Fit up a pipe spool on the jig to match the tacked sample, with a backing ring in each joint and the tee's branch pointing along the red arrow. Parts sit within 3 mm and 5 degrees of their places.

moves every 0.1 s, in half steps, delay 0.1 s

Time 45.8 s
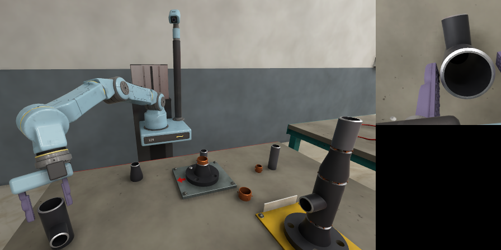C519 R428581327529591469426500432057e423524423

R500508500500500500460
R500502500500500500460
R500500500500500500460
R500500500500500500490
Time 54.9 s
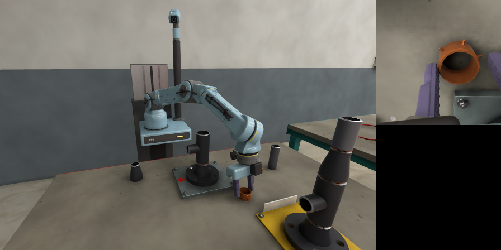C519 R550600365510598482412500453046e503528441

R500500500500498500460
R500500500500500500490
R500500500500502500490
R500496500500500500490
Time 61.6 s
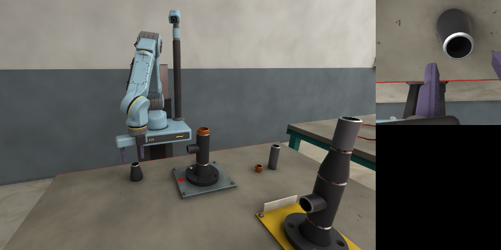C519 R454584392500600500412500452053e456478452

R500512488
R499522479500500500489
R500526484
R499522494
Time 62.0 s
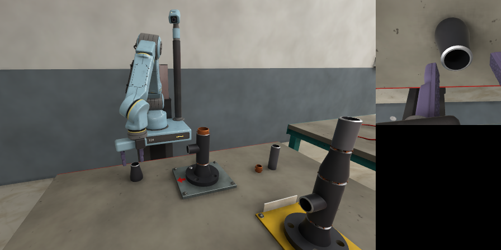C519 R454588389500600500412500453042e456481448

R497518499
R497514499
hold
hold
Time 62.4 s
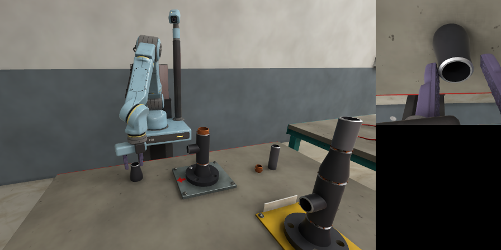C519 R453591389500600500412500452042e456482447

R500500500500500500460
R500500500500500500460
R500500500500500500460
R500500500500500500467
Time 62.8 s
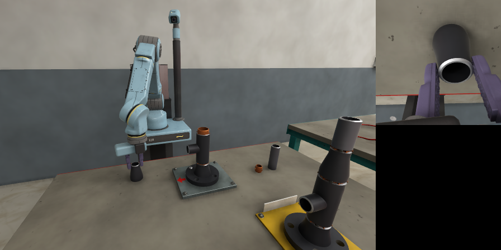C519 R453591389500600500412500452033e456482447

hold
hold
R500498500
R503482501
R507460500
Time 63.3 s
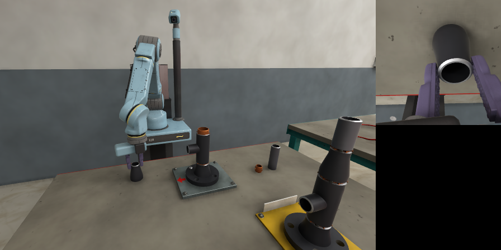C519 R453591389500600500412500452033e456482447

R522436498
R539420500
R552414501
R559414502
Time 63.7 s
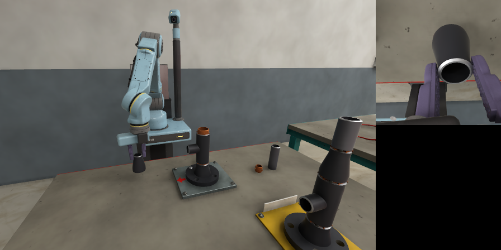C519 R458579389500600500412500453033e458477453

R564420499
R569420498
R570424500
R573426501
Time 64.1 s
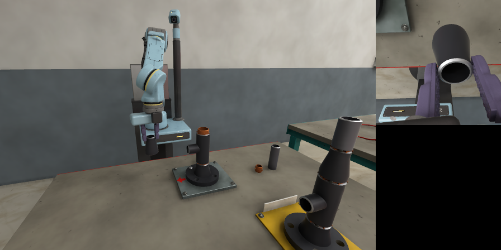C519 R473559389500600500412500453033e464471462

R577428500
R580432501
R584438501
R586444500
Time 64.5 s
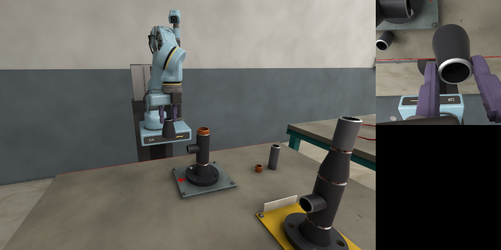C519 R490543389499600500412499453033e470471465

R589450500
R587460501
R577480500
R562498498
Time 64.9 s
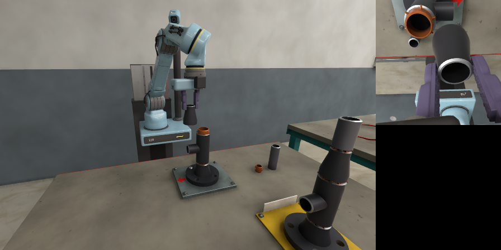C519 R509534389499600500412499453033e478475463

R537514499
R516522500
R503518501
R500512500
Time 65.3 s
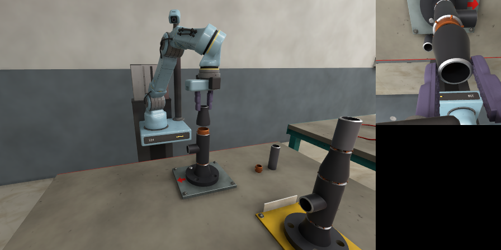C519 R516536389500600500412499453033e481478462

hold
hold
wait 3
R500502500
R500504500
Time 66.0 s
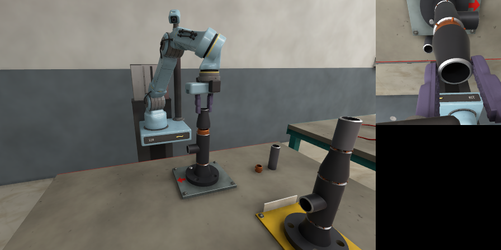C519 R516538389500600500412500453033e481478462

R500506500
R500508500
R500508500
R500508500
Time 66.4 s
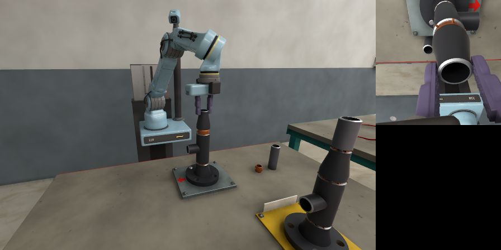C519 R516540389500600500412499453033e481478462

R500508500
R500508500
R500508500
R500508500
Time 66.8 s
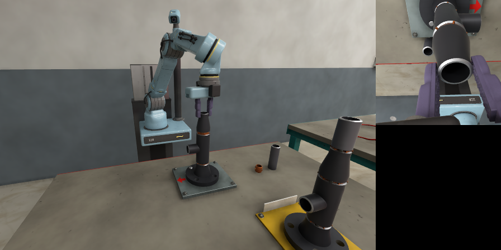C519 R516542389500600500412500453033e481478462

hold
hold
R500500500502500499513
hold
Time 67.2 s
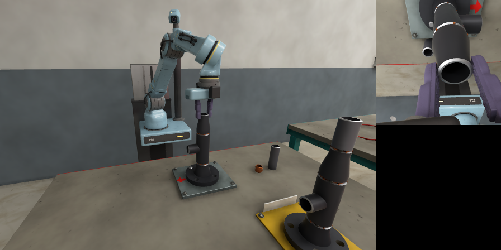C519 R516543389500600500412500453034e481478461

R504500502500500500500
R505496504
R504480502
R504466500
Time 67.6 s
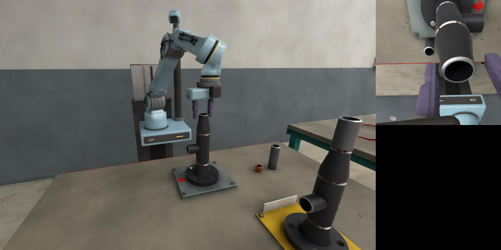C519 R517542389500600500412500453046e481478462

R521468492500494500500
R543482486500488500500
R568512485499476498497
R587534490497466499500
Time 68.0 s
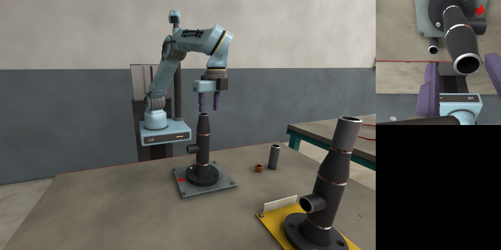C519 R525537387500600500417500444044e485483458

R593554495497458499500
R589566505499452498500
R583574513498446497500
R577578519498446497500
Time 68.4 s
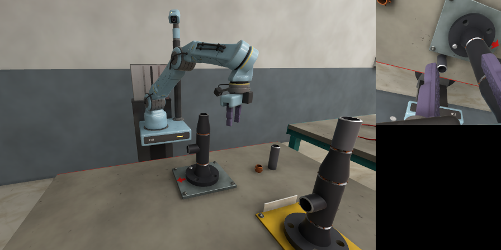C519 R545551388502600499442500419043e495495454

R572582527498444497500
R567586530498444497500
R559586537498446497500
R554588540498450497500
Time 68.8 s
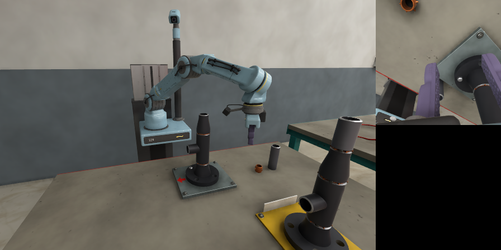C519 R559569394504600499480500402043e502503453

R550588540500454496500
R543588540500458496500
R530578534499468498500
R520560525499480498500e519520505
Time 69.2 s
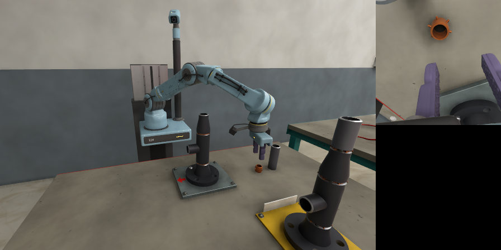C519 R568588403506600501510500401043e507510452

R511540514499490498500
R504524507
R501512502
hold
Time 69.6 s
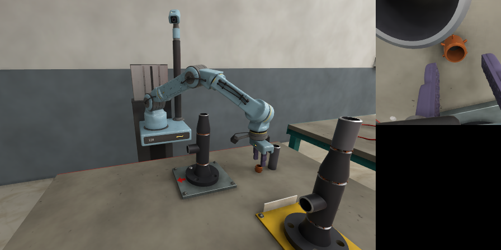C519 R570594404507600501515500401043e509512453

R500500500
hold
R500502500
R502510496
R505520492500500500492
R505522492
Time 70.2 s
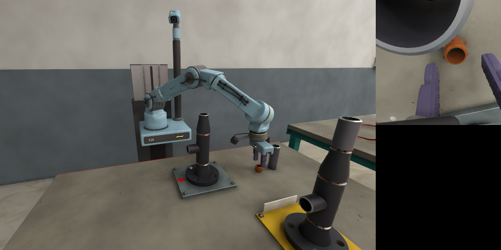C519 R570595404507600501515500401043e509512453

R502518496
R501514497
R501508497500500500465
R499504498
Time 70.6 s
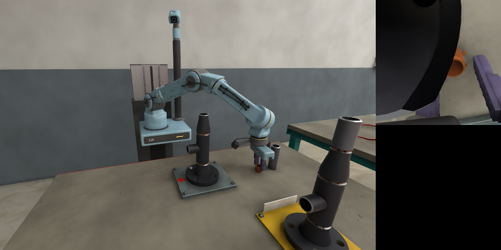C519 R571599403507600501515500401035e510516452

hold
hold
hold
hold
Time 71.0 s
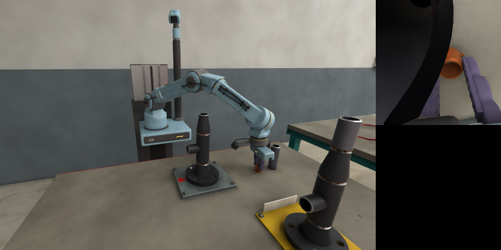C519 R570599403507600501515500401025e510516451

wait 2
R500498500
R498482501
R495458499500504500500
R480430494500514500500
R466416490500524500500
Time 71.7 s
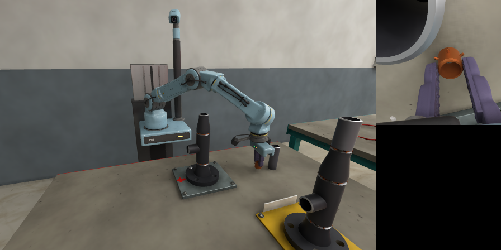C519 R569591402507600501510500401025e508511453

R455404487500534500500
R451404488500540500500
R445406486502546499500
R440408485502548499500
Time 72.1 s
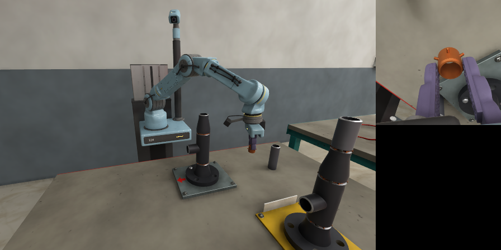C519 R558571400507600498481500402025e500496457

R439410483501550502500
R436412483501550502500
R434414484500552500500
R430416481500552500500
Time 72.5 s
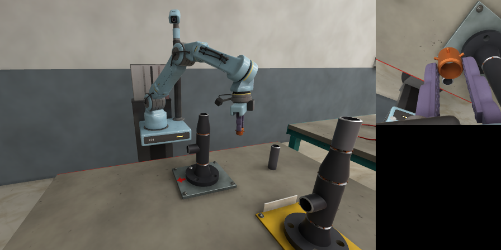C519 R546554396506600496449500414025e494487460

R430420481501548502500
R427422479501546502500
R422428479500540500500
R422438479500536500500
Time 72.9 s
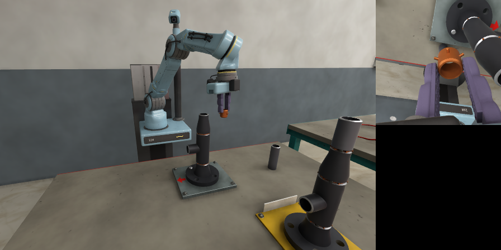C519 R528534392504600494420500440025e484477465

R431460483500526500500
R444480485500518500500
R464504491
R484520496
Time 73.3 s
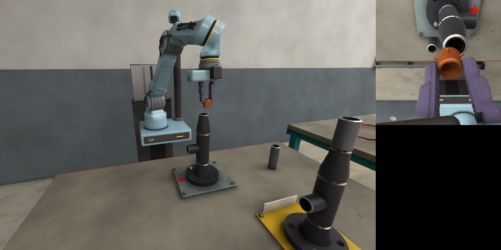C519 R516529389503600494412500452025e480475465

R497520499500500500500
R500512500
hold
R500502500
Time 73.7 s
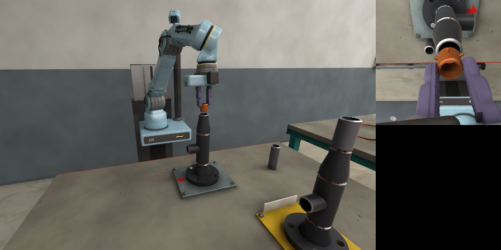C519 R515533388503600494412500453025e479474465

hold
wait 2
R500504500
R499508498
R499510498
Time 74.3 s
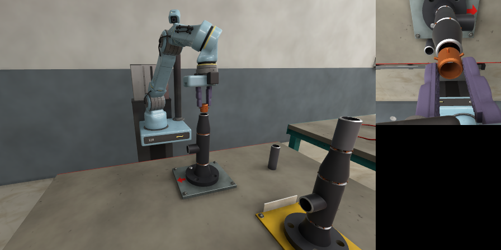C519 R515533388503600494412500452025e479474465

R500510500
R500510500
R500510500
R500510500
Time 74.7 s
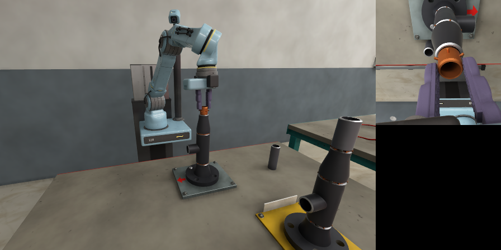C519 R515535388503600494412500452025e479475465

R500508500
R500508500
R500508500
R500506500
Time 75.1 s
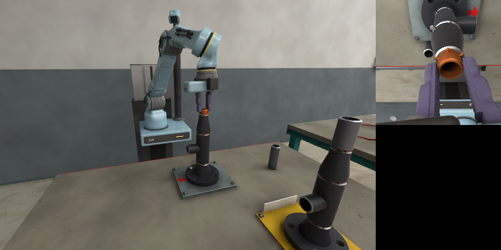C519 R515537388503600494412500452025e479475465

hold
hold
R500502500500500500513
R501500502
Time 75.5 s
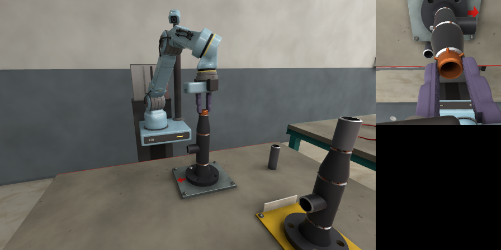C519 R515538388503600494412500452028e479475465

R504498502
R504496502500500500514
R503484501
R499472503
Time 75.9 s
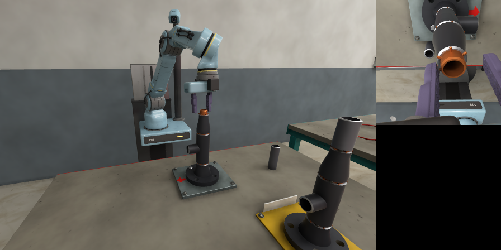C519 R516537389503600494412500452050e479475465

R489476513
R479492527
R473520544503500501500
R474544558
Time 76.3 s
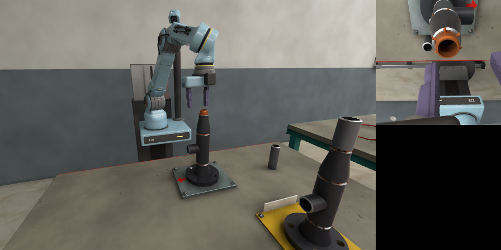C519 R512535394503600494412500452052e476470470

R480564563503500501500
R490574564503500501500
R506582560504500502500
R517582555504500502500
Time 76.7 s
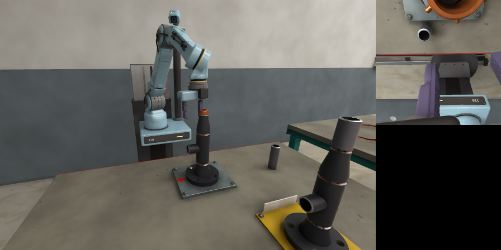C519 R510551408502600496412500452052e475466476

R523584549504500502500
R530584542
R534586538502500503500e546524491
R535584530504500502500e550530486
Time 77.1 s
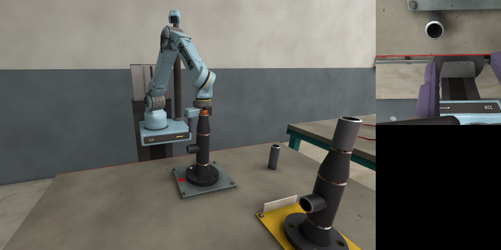C519 R515567417501600498412500452052e479468476

R530576522e543530481
R520564514e531528481
R511548507e520522483
R507534503
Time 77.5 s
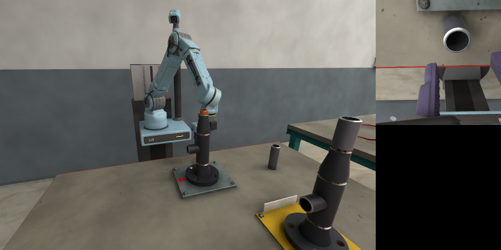C519 R521583421500600500412500452052e488475472

R501516502500500500500
R500504500
hold
hold
R496510489
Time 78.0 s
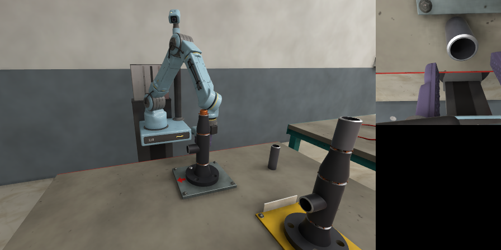C519 R521586421500600500412500452052e490477470

R492522479500500500491
R494530483
R497528495
R497526499
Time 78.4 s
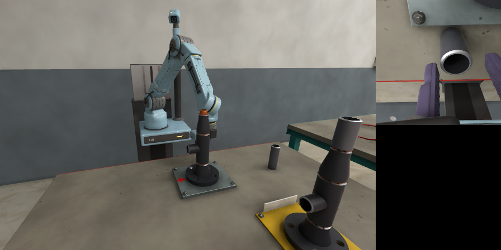C519 R520590418500600500412500452043e491480466

R497524499
R498520501
R499514498
R499508498
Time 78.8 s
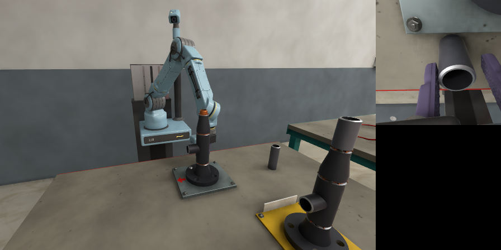C519 R519595418500600500412500452043e492483464

hold
R501500502
R501500502500500500460
R500500500500500500460
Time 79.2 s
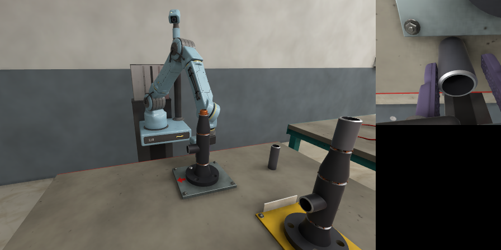C519 R519596418500600500412500452043e492483464

R500500500500500500460
hold
hold
hold
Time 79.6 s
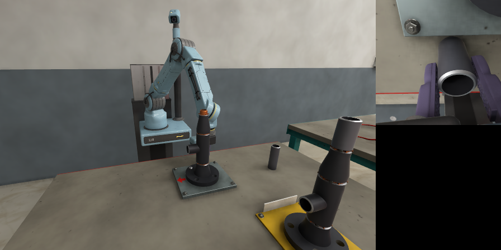C519 R519596418500600500412500452033e492483464

R500496500
R500480500
R500460500
R501434497
R500412496
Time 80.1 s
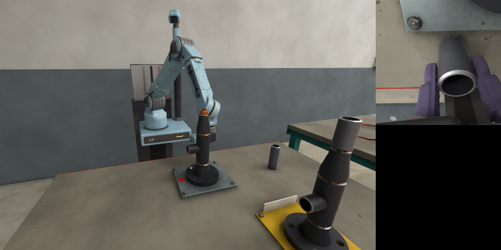C519 R519590418500600500412500452033e490479468

R499400494
R498398492
R498398489
R498396485
